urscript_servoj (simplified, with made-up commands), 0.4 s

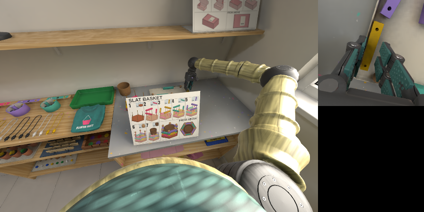R joints 101 63 66 84 -83 -77 26, 784 -553 49, -1 0 -100, 12 99 0, 27. Torso joints 585. Base. Head -20 47. Camera 126 -29 653, 64 -23 -73, -34 -94 0
servoj([1.7604, 1.1051, 1.1580, 1.4691, -1.4556, -1.3500, 0.4490])
rq_move(193)
set_torso([0.585])
set_base([0.000, 0.000, 0.0000])
set_head([-0.3496, 0.8200])

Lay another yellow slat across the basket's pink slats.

servoj([1.7491, 1.1007, 1.1474, 1.4631, -1.4562, -1.3282, 0.4464])
set_base([0.000, 0.000, -0.0001])
